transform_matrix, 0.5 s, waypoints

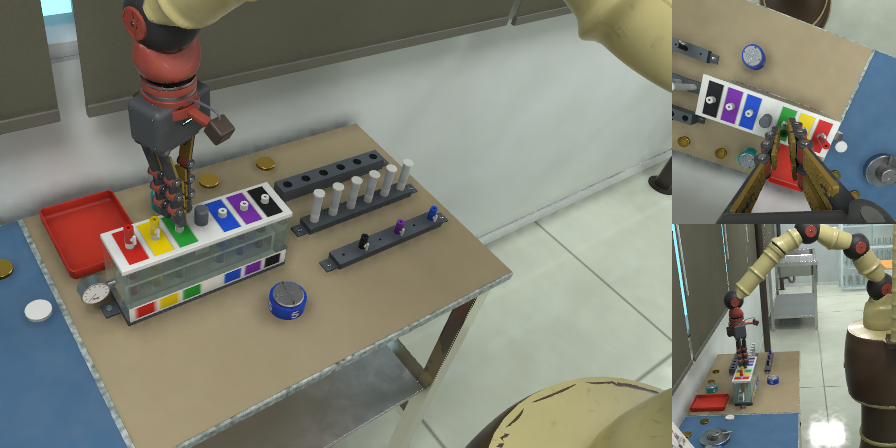R 626 275 169, -3 -4 -100, -52 85 -2, 11. Camera 0 447 782, 59 -41 -69, -43 -89 16
matrix: -0.854 -0.519 -0.027 0.626 -0.518 0.855 -0.040 0.275 0.044 -0.020 -0.999 0.169; gripper: 0.011

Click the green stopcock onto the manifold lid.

matrix: -0.855 -0.519 -0.023 0.624 -0.518 0.855 -0.037 0.274 0.039 -0.020 -0.999 0.159; gripper: 0.007
